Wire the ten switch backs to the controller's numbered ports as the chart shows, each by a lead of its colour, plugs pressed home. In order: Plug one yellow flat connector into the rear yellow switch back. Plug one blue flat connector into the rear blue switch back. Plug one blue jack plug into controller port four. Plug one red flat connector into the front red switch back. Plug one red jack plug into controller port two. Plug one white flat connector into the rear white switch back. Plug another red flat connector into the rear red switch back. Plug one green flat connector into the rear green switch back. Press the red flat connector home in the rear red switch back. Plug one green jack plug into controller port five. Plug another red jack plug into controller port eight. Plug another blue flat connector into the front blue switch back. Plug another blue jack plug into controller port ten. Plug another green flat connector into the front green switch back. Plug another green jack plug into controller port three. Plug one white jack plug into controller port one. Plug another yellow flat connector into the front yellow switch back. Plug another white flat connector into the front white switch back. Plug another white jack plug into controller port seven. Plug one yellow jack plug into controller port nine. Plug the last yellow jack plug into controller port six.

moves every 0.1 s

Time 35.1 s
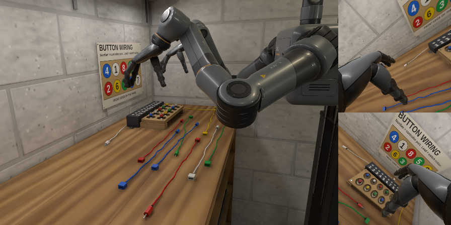C516 R505530545499600500402499522096t517487622i529606624m506607625r482607621e581552556 L479531455500600500597500477096t517513622i529394623m506393625r482393621e536533382

hold
R500497500 L500497500
R500491500e500491500 L500491500e500491500
R500483500e501483500 L500483500e500483500
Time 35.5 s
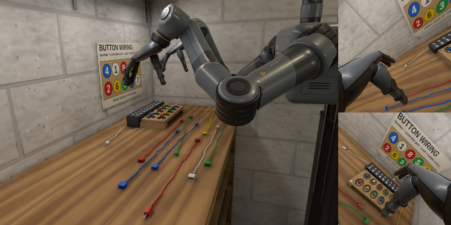C516 R504527545499600500402499522096t517487622i529606624m506607625r482607621e581551556 L479528455500600500597500477096t517513622i529394623m506393625r482393621e536532382

R501476500e500477500 L501476500e500477500
R501473500e497476500 L501473500e499476501
R500475500e498477500 L500475500e499477501
R500479500e500479500 L500479500e500479500
